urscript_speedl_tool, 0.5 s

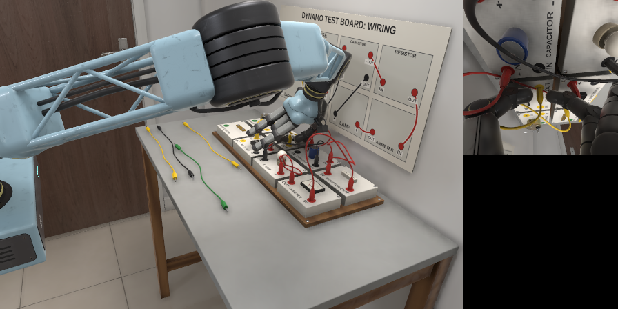R 177 443 957, -22 92 33, -94 -10 -33, 21, tips 0 -25 160, 30 125 157, 0 19 160, -30 122 159. Camera 503, 0 46 89, 100 0 0

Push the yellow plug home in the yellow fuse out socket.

speedl(in_tool([-0.014, 0.004, -0.024, 0.00, 0.00, 0.00]), a=5)
rq_move(226)
set_thumb([0.000, 0.010, -0.005])
set_index([0.000, 0.001, 0.000])
set_middle([0.000, 0.000, 0.000])
set_ring([0.000, 0.000, 0.000])
